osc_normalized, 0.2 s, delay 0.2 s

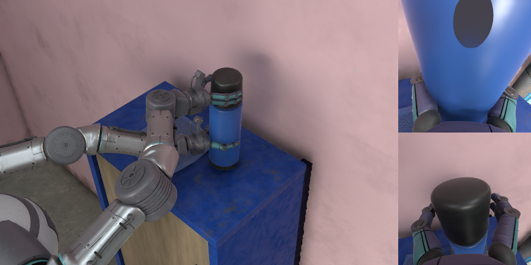R 579 -63 1414, 98 -15 -14, -16 -99 -6, 73, tips 0 -43 96, 8 41 97, -8 41 97. L 590 -60 1263, 91 -39 -10, -40 -92 0, 62, tips 0 37 96, 8 -36 97, -8 -36 96. Camera -72 -696 2088, 50 56 -66, 71 -70 -6

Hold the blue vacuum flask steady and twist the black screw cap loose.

[-0.006, -0.002, -0.002, 0.005, 0.000, -0.053, -0.11, 0.000, 0.129, 0.009, 0.000, -0.085, 0.008, 0.000, -0.088, 0.008, 0.000, 0.001, 0.000, 0.000, 0.000, 0.000, -0.14, 0.000, 0.000, 0.000, 0.000, 0.000, 0.000, 0.000, 0.000, 0.000]
